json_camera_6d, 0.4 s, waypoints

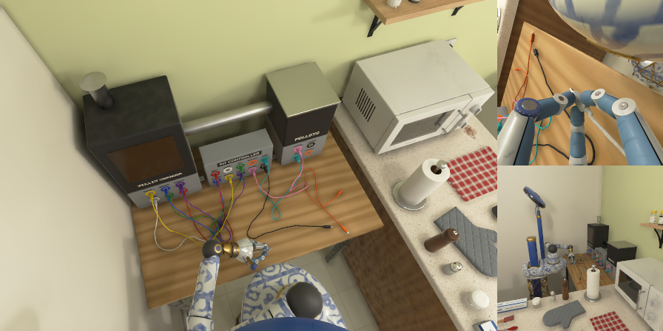R 61 343 1261, 75 17 63, -62 50 60, 10, tips 0 -15 146, 12 2 146, -11 2 146. Base. Camera 1335, -1 -49 -87
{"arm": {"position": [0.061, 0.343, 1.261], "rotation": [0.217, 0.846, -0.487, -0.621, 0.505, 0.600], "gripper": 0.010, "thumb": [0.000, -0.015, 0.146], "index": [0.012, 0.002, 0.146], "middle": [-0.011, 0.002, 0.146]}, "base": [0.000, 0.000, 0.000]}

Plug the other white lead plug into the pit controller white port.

{"arm": {"position": [0.041, 0.252, 1.257], "rotation": [0.612, 0.682, -0.399, -0.496, 0.725, 0.478], "gripper": 0.000, "thumb": [0.000, -0.015, 0.146], "index": [-0.005, 0.000, 0.138], "middle": [0.005, 0.001, 0.138]}, "base": [0.000, 0.000, 0.000]}
